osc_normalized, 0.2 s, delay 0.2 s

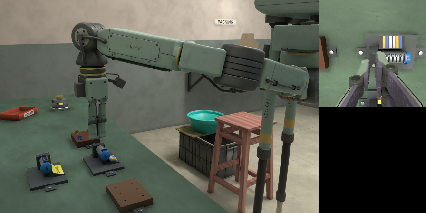R 740 -344 900, 0 0 -100, 32 95 0, 8. Camera 1151 274 1158, -71 -66 -25, -68 73 0

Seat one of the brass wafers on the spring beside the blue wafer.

[-0.110, -0.245, -0.018, 0.000, 0.000, 0.000, 0.85]
